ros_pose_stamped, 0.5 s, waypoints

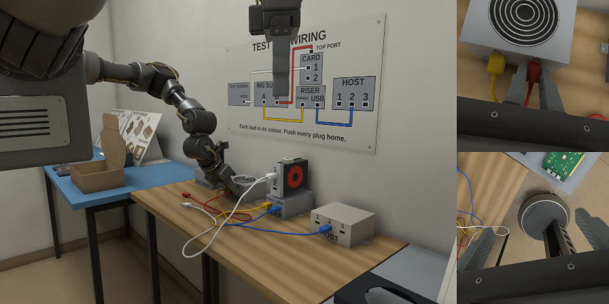R 378 -310 380, 1 0 -100, -64 -77 0, 110. L 596 185 47, 63 7 -78, 11 -99 0, 18. Camera 72 -671 375, 50 84 -19, 86 -51 -2
right_pose: {position: {x: 0.3782, y: -0.3097, z: 0.3799}, orientation: {x: -0.940, y: 0.341, z: -0.003, w: 0.000}}
right_gripper: {position: 0.1100}
left_pose: {position: {x: 0.5959, y: 0.1853, z: 0.0471}, orientation: {x: -0.941, y: -0.050, z: -0.333, w: 0.019}}
left_gripper: {position: 0.0178}

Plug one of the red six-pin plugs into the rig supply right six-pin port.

right_pose: {position: {x: 0.3804, y: -0.3092, z: 0.3793}, orientation: {x: -0.940, y: 0.341, z: -0.002, w: 0.000}}
left_pose: {position: {x: 0.6092, y: 0.1874, z: 0.0468}, orientation: {x: -0.939, y: -0.051, z: -0.340, w: 0.018}}
left_gripper: {position: 0.0000}
